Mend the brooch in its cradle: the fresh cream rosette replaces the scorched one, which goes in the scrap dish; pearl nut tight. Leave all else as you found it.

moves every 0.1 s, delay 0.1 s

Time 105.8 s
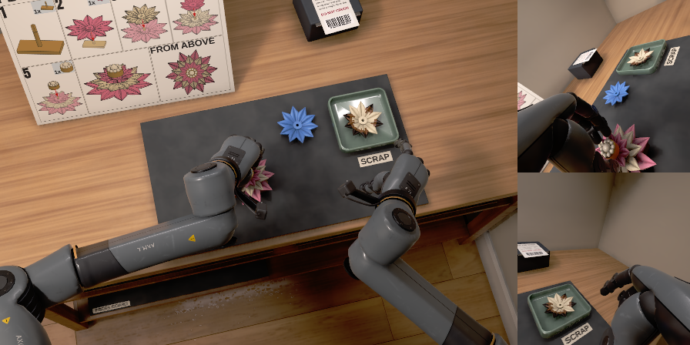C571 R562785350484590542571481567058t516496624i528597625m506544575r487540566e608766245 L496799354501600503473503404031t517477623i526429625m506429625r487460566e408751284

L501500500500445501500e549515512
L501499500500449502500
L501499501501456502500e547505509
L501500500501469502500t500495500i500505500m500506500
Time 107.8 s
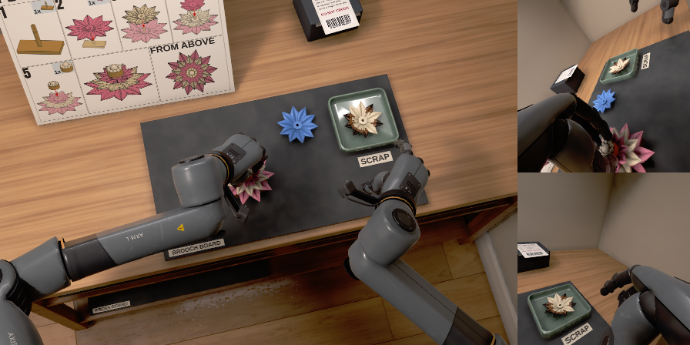C571 R562785350484589542571481567058t516496624i528597625m506544575r487540566e608766245 L496799353501600504434504425016t517470623i525436624m506438624r487459558e405745285

L498502501499537499500i500504499r500499499
L498501502500536499500
L499501502500537500500t501493498
L500501501499537500500e524509511
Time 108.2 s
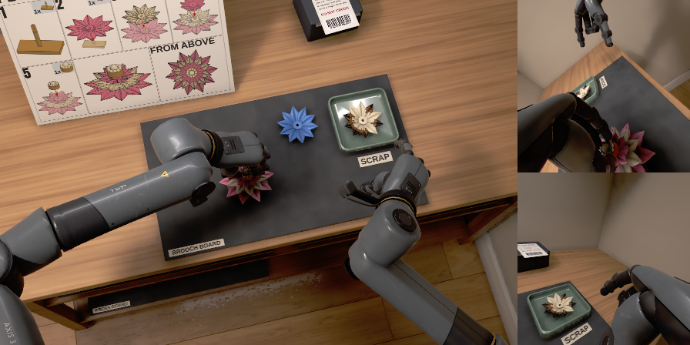C571 R562785350484589542571481567058t516496624i528597625m506544575r487540566e608766245 L496799354503600502404504474017t517470623i525436624m506438624r487458557e405733290

L500501501499542500500e534517512
L500502500499549500500t500495499
L500502500499549500500t499497499i500504499m500502499
L501501500499544500500
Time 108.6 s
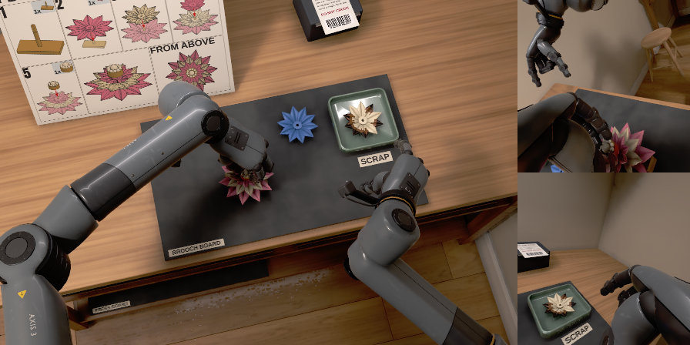C571 R562785350484589542571481567058t516496624i528597625m506544575r487540566e608766245 L496799354504600499408504540016t517469623i525436624m506438624r487458557e420737296

L501500499499531500500t500498500i500502500m500501500
L500500499499514501500t501499500i500499500m500500501
L499499500t501500500m500499500
Lt500501500i500498500m500498500
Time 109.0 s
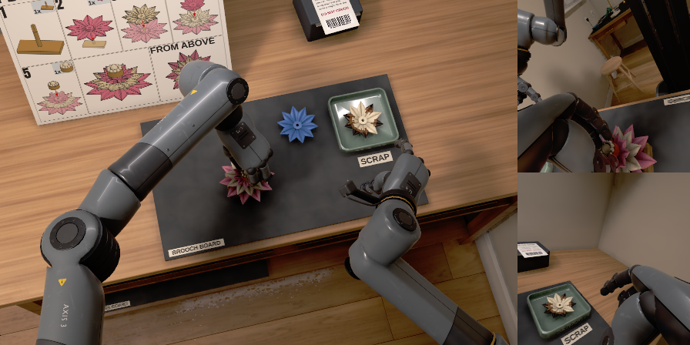C571 R562785350484590542571481567058t516496624i528597625m506544575r487540566e608766245 L496799354503600497429504570018t517471623i525435624m506437624r487458557e438735301

L500500499500492500500t500502500i500497500m500497500
L500500499500476500500t500503500i500497500m500497500e463504494
L499500500500462500500t500503500i500496500m500497500
L498500500500452500500m500497500
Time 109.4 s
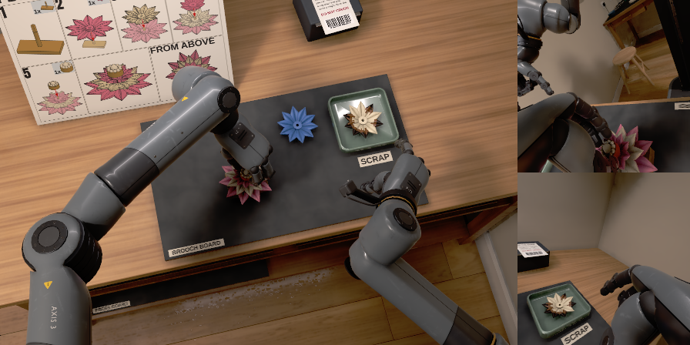C571 R562785350484590542571481567058t516496624i528597625m506544575r487540566e608766245 L496799354503600498414503551023t517473623i525432624m506434624r487458557e431736300

L499500499500450499500t500502500m500496500r500501504
L501499498501455499500t500502500i500499500r500501505e459493482
L502499498501460499500r500501505
L502500498500461499500t499502500r500501505e479506485
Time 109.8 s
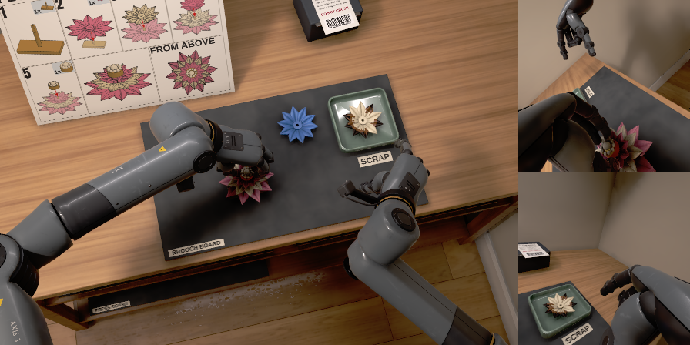C571 R561785350484589542571481568058t516496624i528597625m506544575r487540566e608766245 L496799354502600501402503483029t517475623i526430624m506430624r487459561e410736292

L501501498500461499500r500501505e487522483
L501500499500460499500
L501500499501455500500
L502500500501450500500
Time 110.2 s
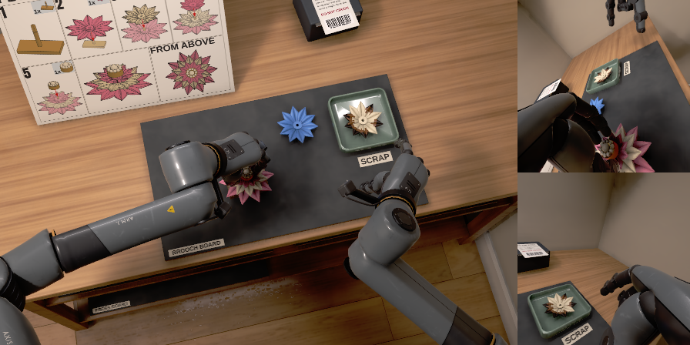C571 R562785350484590542571481567058t516496624i528597625m506544575r487540566e608766245 L496799353502600502429503429030t517477623i526430624m506430624r487460566e403742286

L502499501501447500500
L502499502501446501500
L501500501501445501500e546521509
L501499501500445501500e549510514
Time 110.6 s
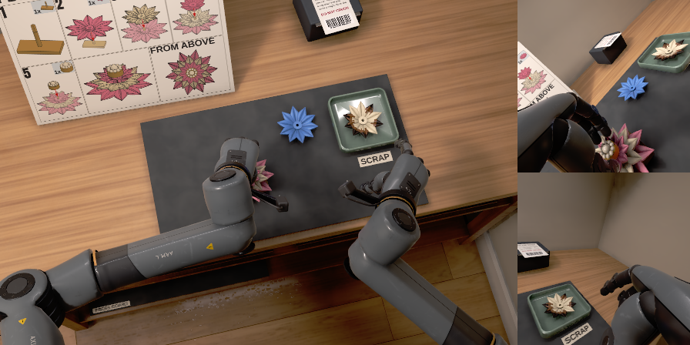C571 R562785350484590542571481567058t516496624i528597625m506544575r487540566e608766245 L496799354501600503502503400031t517477623i526430624m506430624r487460567e414757283

L501499501500452502500
L501499500500460502500t500499500i500502500m500502500
L500500499500476501500t500496500i500504500m500504500
L500501499500491501500i500504500
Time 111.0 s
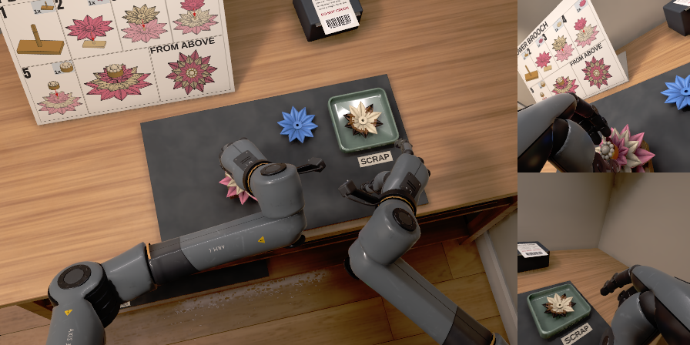C571 R562785350484590542571481567058t516496624i528597625m506544575r487540566e608767245 L497799354498600503563504423029t517476623i526431624m506431624r487460567e434761287

L499501500i500504500m500504500
Lt500498500i500504500m500504500
Lt500498500
hold
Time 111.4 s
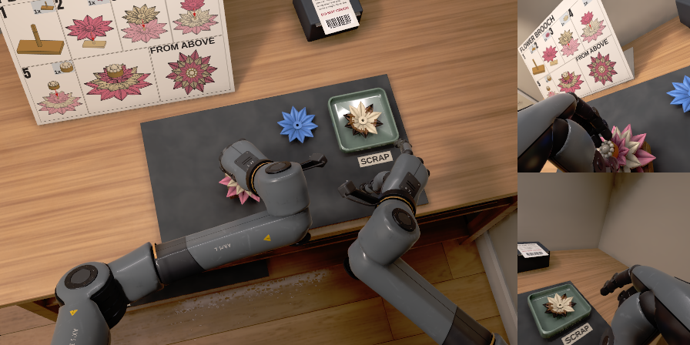C571 R562785350484590542571481567058t516496624i528597625m506544575r487540566e608767245 L496799354497600503566504425021t517473623i525436625m506436624r487460567e437762287

L500500500500502500500
L500500500500515500500t501494499i500503499m500502499r500500498e483495501
L499501500500530500500t501489497i500506498m500505498r500500497
L499501499500542500500t501487496i499507498m500506497
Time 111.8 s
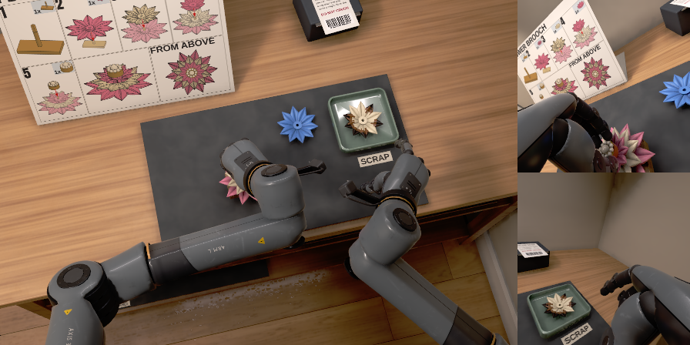C571 R562785350484589542571481567058t516496624i528597625m506544575r487540566e608766245 L497799354497600504553504415019t517472623i525437624m506437624r487460566e434761287

L499501499500551499500t501487496r500500497e449485492
L498502499500554499500t501486497i499507498m500507498r500500497
L498502499500555499500t501491498i500505499m500504499
L498502500500553499500t500497499i500503499m500501500r500500497e466470498
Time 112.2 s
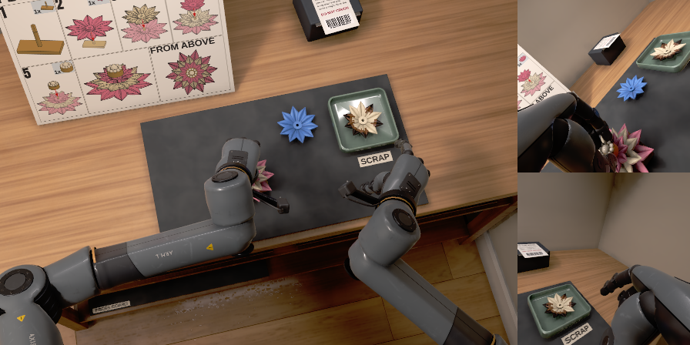C571 R562785350484589542571481567058t516496624i528597625m506544575r487540566e608766245 L497799354500600504480504402015t517469623i525438624m506438623r487460562e414754285

L498503500499552499500t500498500i500502500r500499498
L498502501499547499500
L498502501500541499500r500499501
L498502501500538500500t500495499
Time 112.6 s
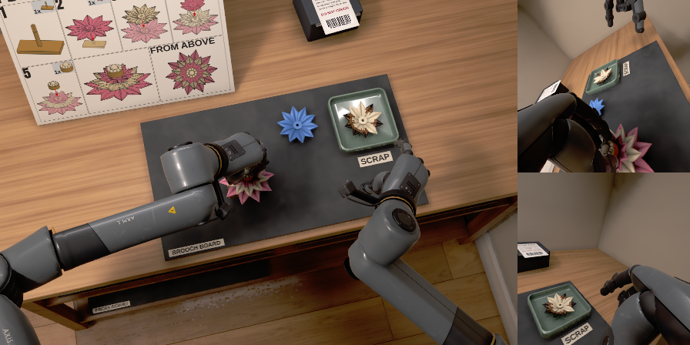C571 R562785350484589542571481567058t516496624i528597625m506544575r487540566e608766245 L496800354502600502419503442018t517471623i525436625m506438623r487459560e403740287

L498501502500537500500t500494498i500505498
L499501502499537500500t500493498m500502500e520504511
L500500501499539500500t500493498i499507498r500500499e528517510
L500501500499545500500t500492498i499508498m500503499r500500498
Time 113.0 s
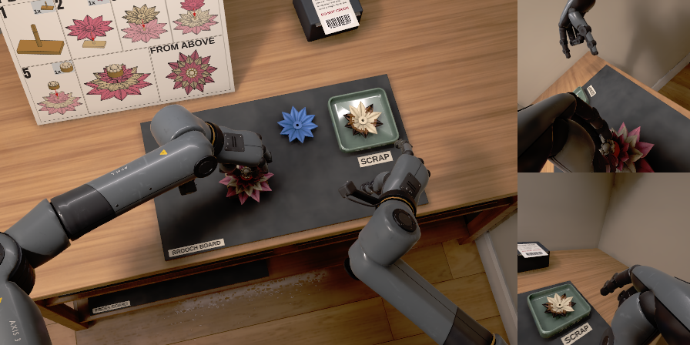C571 R562785350484589542571481567058t516496624i528597625m506544575r487540566e608766245 L496799354503600501400503495016t517470623i525435625m506439624r487459561e409734292

L500502500499550500500t500492498
L500501500499548500500i499509498m500503499
L500501499499539500500t500495499i499507499m500502500
L500501499499523500500t500498500i500502500m500501500
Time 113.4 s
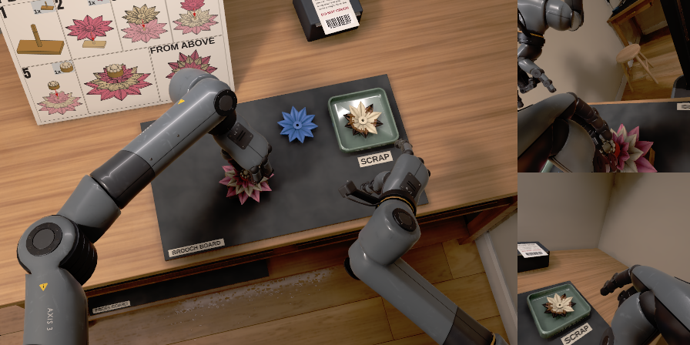C571 R562785350484590542571481567058t516496624i528597625m506544575r487540566e608766245 L496799354504600498420504560015t517469623i525436625m506439623r487459559e429737299

L499500499t500501500i500499500m500499500
Li500498500m500497500
L499500499500498501500t500501500i500497500m500497500r500500501
L500499500500486501500t500502500i500497500m500497500
